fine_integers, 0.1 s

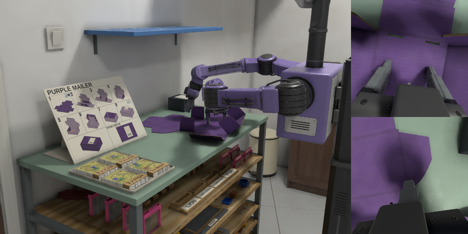R 705 -208 51, 29 8 -95, 26 -97 0, 0. L 523 -183 19, 11 -40 -91, -97 -26 0, 74. Base. Camera -224 1462 536, 50 -83 -27, -86 -52 0
70505,-20808,5148,-30371,-4046,-4692,0,52264,-18317,1935,22499,-17329,4905,7402,0,0,0

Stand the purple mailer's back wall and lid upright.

69240,-21232,5526,-30348,-4038,-4814,0,52182,-18391,838,22531,-17380,4773,7427,6,0,-2
